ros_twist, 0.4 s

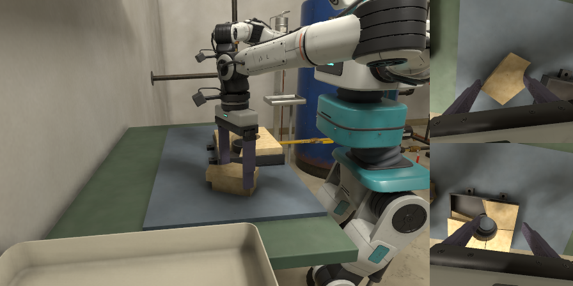R 451 -52 129, 0 0 -100, 8 -100 0, 109. L 449 248 52, 1 0 -100, 40 -91 0, 108. Base. Camera 493 883 356, 1 -94 -33, -100 1 -4

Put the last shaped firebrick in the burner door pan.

right_twist: {linear: {x: -0.001, y: -0.026, z: 0.008}, angular: {x: -0.01, y: -0.02, z: 0.00}}
right_gripper: {position: 0.128}
left_twist: {linear: {x: -0.001, y: -0.002, z: 0.032}, angular: {x: 0.00, y: 0.00, z: -0.02}}
left_gripper: {position: 0.098}
cmd_vel: {linear: {x: 0.000, y: 0.000}, angular: {z: 0.000}}
